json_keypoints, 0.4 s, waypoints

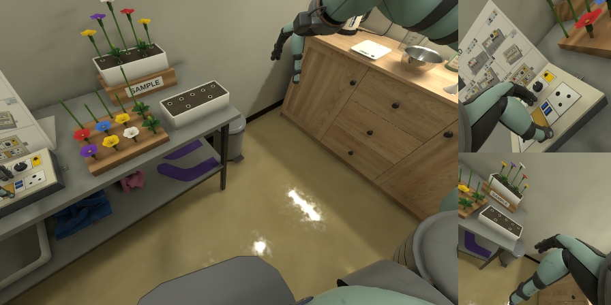R 487 -277 326, 0 0 -100, 100 0 0, 81, tips 13 -10 103, 18 89 104, 3 90 105. L 534 453 60, 0 0 -100, -94 -34 0, 54, tips 13 -6 104, 17 -73 105, 4 -73 105. Base. Camera 138 -24 550, 55 -21 -80, -30 -95 4
{"right": {"points": [486.8, -277.0, 446.2, 436.2, -276.9, 326.4, 536.8, -276.9, 326.1], "thumb": [12.6, -10.4, 103.3], "index": [17.8, 89.0, 104.3], "middle": [3.4, 89.6, 105.3]}, "left": {"points": [534.2, 452.7, 180.2, 498.9, 440.4, 60.3, 568.9, 465.9, 60.2], "thumb": [12.5, -5.9, 104.3], "index": [17.3, -73.1, 104.9], "middle": [3.6, -72.9, 105.2]}, "base": [0.0, 0.0, 0.000]}

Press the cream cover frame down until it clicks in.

{"right": {"points": [486.5, -277.6, 446.2, 435.8, -277.6, 326.4, 536.4, -277.6, 326.1]}, "left": {"points": [533.7, 452.2, 166.7, 498.4, 440.1, 46.7, 568.7, 465.7, 46.7], "thumb": [12.6, -5.4, 104.4], "index": [17.3, -72.9, 104.9], "middle": [3.7, -73.3, 105.0]}, "base": [0.0, -0.3, 0.000]}
